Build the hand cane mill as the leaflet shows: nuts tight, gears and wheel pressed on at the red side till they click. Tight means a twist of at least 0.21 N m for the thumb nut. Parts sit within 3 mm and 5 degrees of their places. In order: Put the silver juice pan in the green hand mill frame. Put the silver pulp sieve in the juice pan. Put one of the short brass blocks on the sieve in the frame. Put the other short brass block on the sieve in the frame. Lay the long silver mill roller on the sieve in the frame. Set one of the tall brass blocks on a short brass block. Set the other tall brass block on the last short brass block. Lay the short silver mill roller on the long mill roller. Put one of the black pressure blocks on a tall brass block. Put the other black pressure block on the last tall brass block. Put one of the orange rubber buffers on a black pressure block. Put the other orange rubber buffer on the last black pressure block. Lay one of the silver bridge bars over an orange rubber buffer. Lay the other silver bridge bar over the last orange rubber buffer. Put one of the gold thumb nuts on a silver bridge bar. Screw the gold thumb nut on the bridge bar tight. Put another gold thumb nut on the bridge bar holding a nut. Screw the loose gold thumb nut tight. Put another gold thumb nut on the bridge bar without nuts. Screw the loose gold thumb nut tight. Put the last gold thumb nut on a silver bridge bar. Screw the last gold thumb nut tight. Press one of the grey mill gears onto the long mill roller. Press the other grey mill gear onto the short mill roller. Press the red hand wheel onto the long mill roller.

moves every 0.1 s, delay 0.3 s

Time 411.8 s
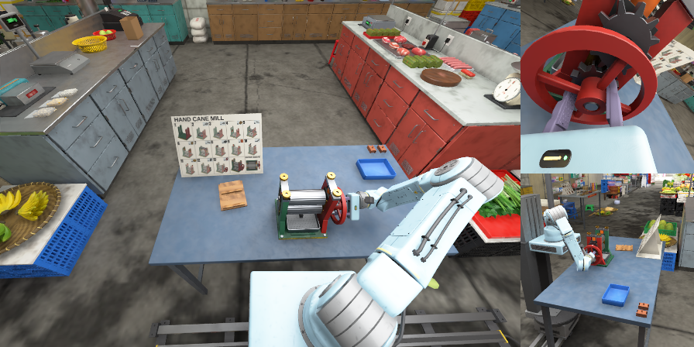C549 R573666357400499498499429571045e623593322 E500549

R500499501
hold
hold
hold
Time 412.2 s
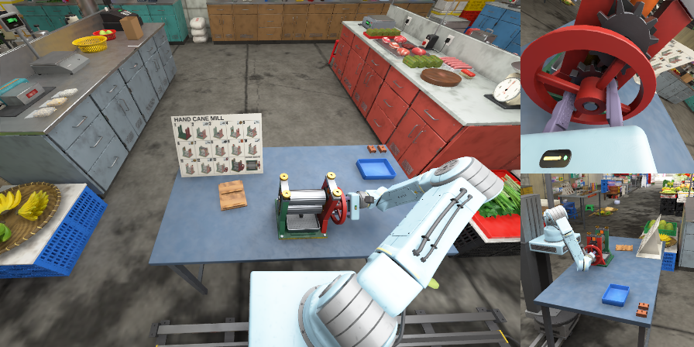C549 R574666358400499498499429571045e623593323 E500549

R510500500
R522500501
R529500501
R530500501
R527499501
R522499501
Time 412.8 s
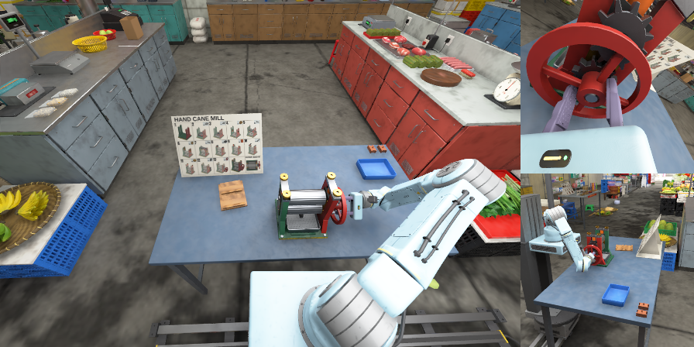C549 R578666358400500498499429571045e625594321 E500549

R515500501
R510500500
R504500500
hold
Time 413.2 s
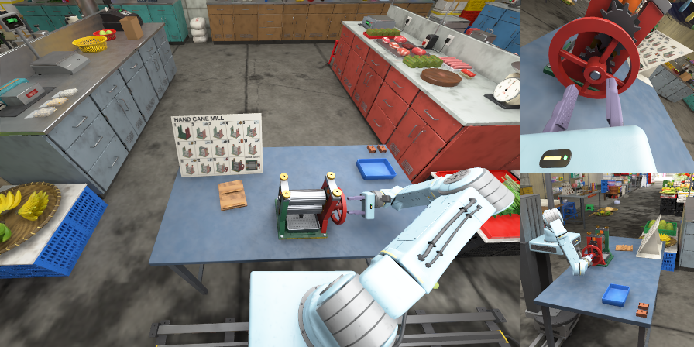C549 R590666358400500497498429571045e629597317 E500549

hold
R500500500
hold
hold
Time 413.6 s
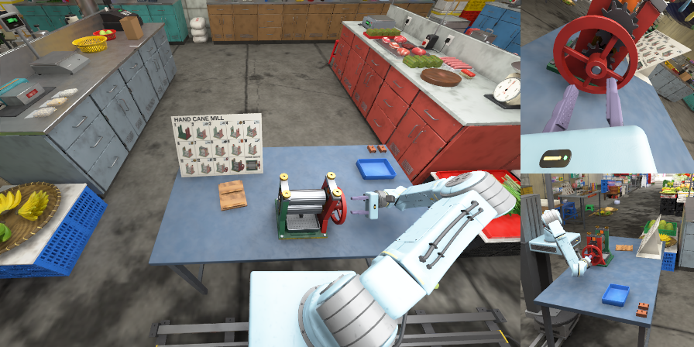C549 R592666358400499498499429571045e629598316 E500549

hold
hold
hold
hold
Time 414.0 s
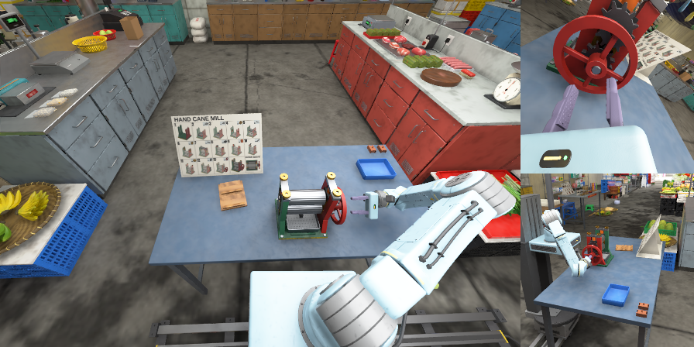C549 R592666358400499498499429571045e629598316 E500549

hold
hold
hold
hold
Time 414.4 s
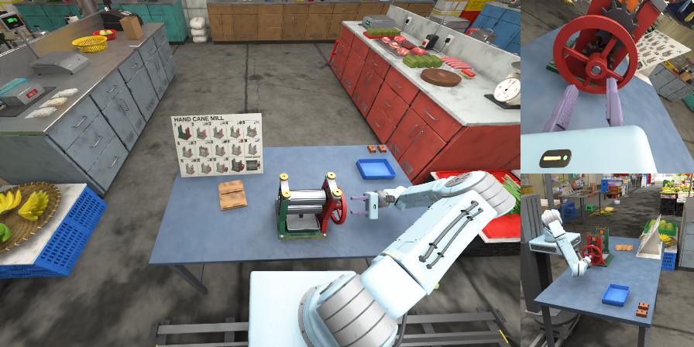C549 R592666358400499498499429571045e629598316 E500549

done
